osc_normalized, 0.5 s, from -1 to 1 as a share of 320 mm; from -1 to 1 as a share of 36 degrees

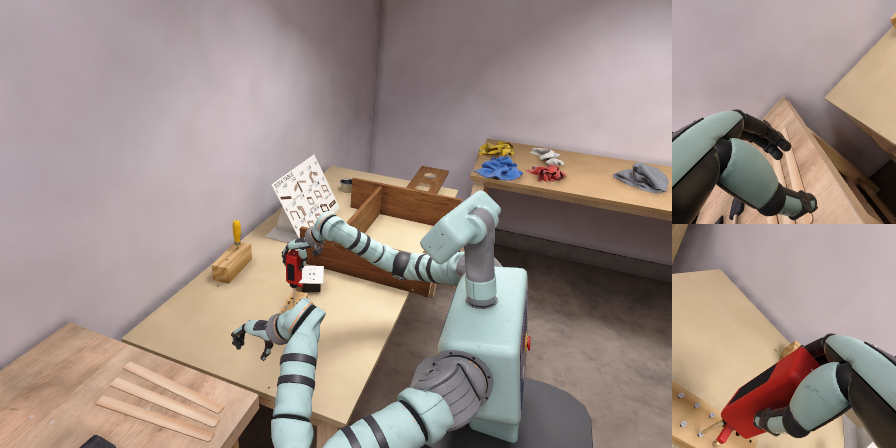R 663 -230 942, 11 1 -99, 99 0 11, 37, tips 13 14 105, 18 64 105, 3 63 105. L 537 220 1012, 26 0 -97, -97 0 -26, 48, tips 12 -9 105, 17 -70 106, 4 -69 105. Base. Camera 69 910 1787, 33 -82 -47, -92 -39 4

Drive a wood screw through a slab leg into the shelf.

[0.000, 0.000, -0.018, 0.000, 0.000, 0.000, 0.46, 0.000, 0.000, 0.000, 0.000, 0.000, 0.000, 0.000, 0.000, 0.000, -0.001, 0.001, 0.000, 0.000, 0.000, 0.000, -0.20, 0.000, 0.000, 0.000, 0.000, 0.000, 0.000, 0.000, 0.000, 0.000, 0.000, 0.000, 0.000]
